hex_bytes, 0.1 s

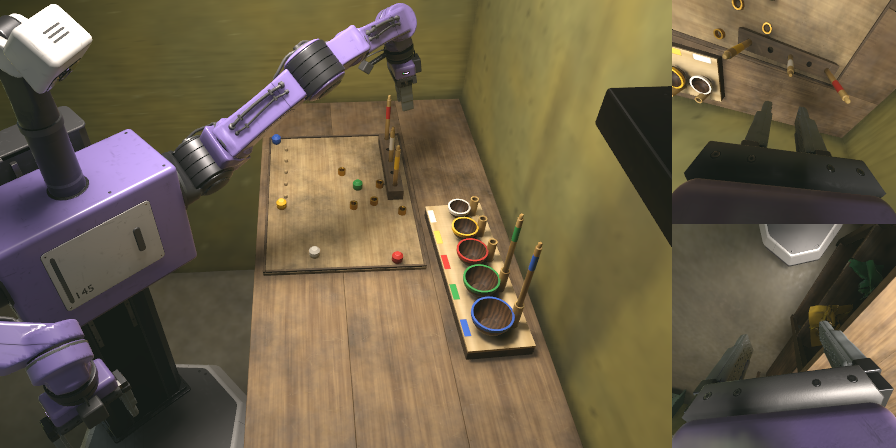R -369 876 442, 0 100 0, 73 0 68, 94. L 170 828 1282, 18 98 3, -18 1 98, 34. Base. Camera 1058, 0 70 71, 100 0 0

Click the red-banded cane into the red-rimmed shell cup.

8008008008008008000008158FB8338027E97EFA33800800800
